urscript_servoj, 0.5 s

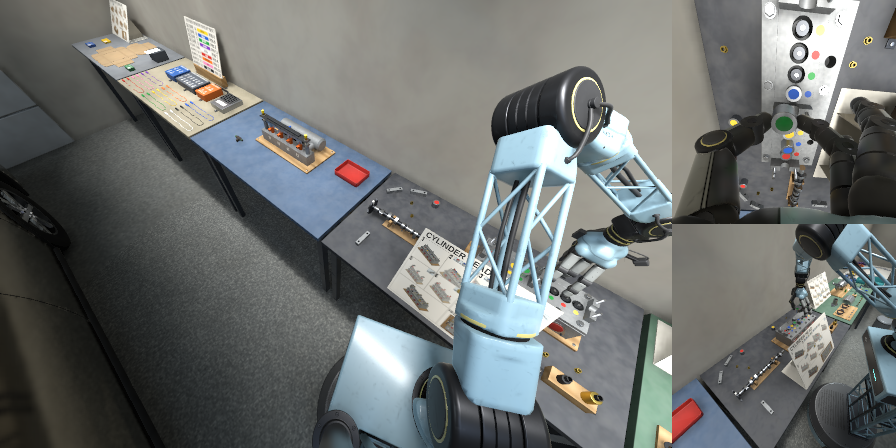R joints -10 54 -63 107 59 59 119, 591 -354 212, 1 1 -100, -95 32 -1, 29, tips 0 -27 176, 30 95 176, 0 25 178, -30 95 176. Torso joints 637. Base. Camera 7 228 938, 54 20 -82, 35 -94 0
servoj([-0.1769, 0.9502, -1.1024, 1.8737, 1.0325, 1.0223, 2.0811])
rq_move(207)
set_thumb([0.000, -0.027, 0.176])
set_index([0.030, 0.095, 0.176])
set_middle([0.000, 0.025, 0.178])
set_ring([-0.030, 0.095, 0.176])
set_torso([0.637])
set_base([0.000, 0.000, 0.0000])

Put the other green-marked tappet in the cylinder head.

servoj([-0.0637, 1.0115, -1.0269, 1.8970, 1.1127, 0.9448, 1.9859])
rq_move(232)
set_thumb([0.000, -0.018, 0.173])
set_middle([0.000, 0.011, 0.173])
set_torso([0.638])
set_base([0.000, 0.000, -0.0001])
